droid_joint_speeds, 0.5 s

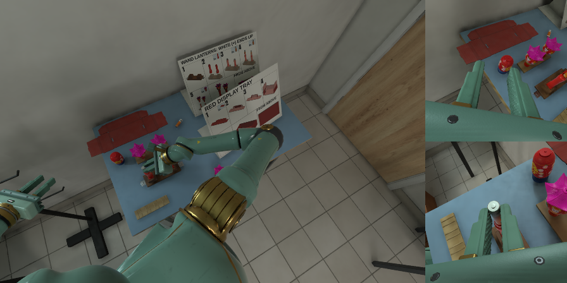R joints -4 67 -28 125 -126 29 -21, 370 -223 161, 50 60 -62, 77 -64 0, 13. L joints 63 37 -67 102 -119 47 -20, 529 19 300, 38 -75 -54, -89 -45 0, 30. Torso joints 429. Base. Camera 23 -175 997, 24 -33 -91, -78 -63 3

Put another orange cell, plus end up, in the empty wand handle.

[0.02, -0.07, -0.08, -0.11, 0.04, -0.05, -0.10, 1.00, 0.00, 0.00, 0.00, 0.00, 0.00, 0.00, 0.00, 0.73, 0.000, 0.000, 0.000, 0.000]
